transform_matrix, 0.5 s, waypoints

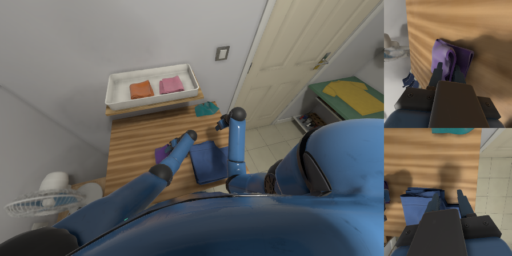R 491 -313 944, 34 6 -94, 17 -98 0, 45. L 480 49 800, 4 72 -69, 0 -69 -72, 28. Base. Camera 98 -18 1629, 53 -14 -84, -26 -97 0
right matrix: 0.925 0.174 0.337 0.491 0.163 -0.985 0.062 -0.313 0.343 -0.002 -0.939 0.944; gripper: 0.045
left matrix: 0.999 -0.002 0.044 0.480 -0.033 -0.694 0.719 0.049 0.029 -0.720 -0.694 0.800; gripper: 0.028
base: 0.000 0.000 0.000

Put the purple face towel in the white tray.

right matrix: 0.925 0.175 0.337 0.491 0.163 -0.985 0.062 -0.313 0.343 -0.002 -0.939 0.944
left matrix: 0.999 0.000 0.047 0.479 -0.033 -0.698 0.716 0.030 0.033 -0.716 -0.697 0.821; gripper: 0.032
